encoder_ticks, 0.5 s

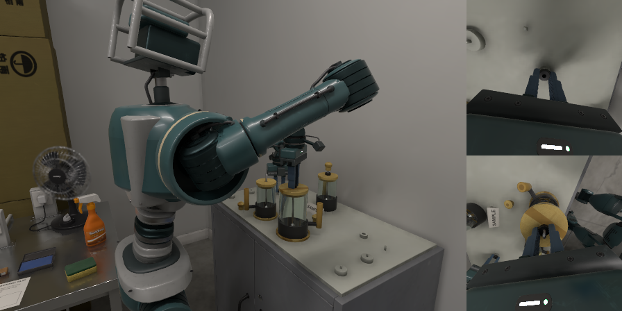R joints 117 20 -115 103 -67 71 135, 417 -47 190, 0 0 -100, -88 -48 0, 19. L joints 88 28 -112 56 -78 70 -91, 598 255 38, 1 0 -100, 89 -45 1, 19. Torso joints 483. Base. Camera -146 -695 487, 46 86 -23, 88 -48 -2
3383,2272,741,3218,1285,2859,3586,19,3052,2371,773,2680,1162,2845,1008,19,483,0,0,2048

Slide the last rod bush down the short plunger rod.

3383,2272,741,3219,1285,2859,3586,31,3052,2371,773,2680,1162,2845,1008,0,483,0,0,2048
